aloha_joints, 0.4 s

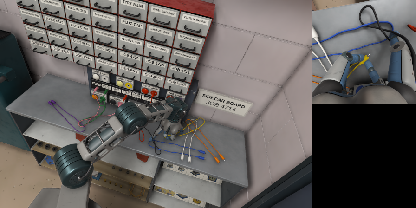R joints -24 60 54 60 -9 65 -67, 645 -211 733, 6 4 -100, 78 63 7, 6, tips 0 -12 157, 98 0 156, 0 14 158, -97 0 156. Torso joints 439. Base. Camera -59 -232 1644, 70 12 -70, 30 -94 14
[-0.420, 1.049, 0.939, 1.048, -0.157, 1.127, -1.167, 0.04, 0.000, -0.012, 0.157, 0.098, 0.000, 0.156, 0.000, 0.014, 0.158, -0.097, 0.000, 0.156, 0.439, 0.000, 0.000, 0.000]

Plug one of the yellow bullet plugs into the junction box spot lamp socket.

[-0.237, 0.975, 0.978, 0.913, -0.194, 1.230, -1.066, 0.00, 0.000, 0.000, 0.151, 0.098, 0.000, 0.156, 0.000, -0.005, 0.147, -0.097, 0.000, 0.156, 0.439, 0.000, 0.000, -0.001]
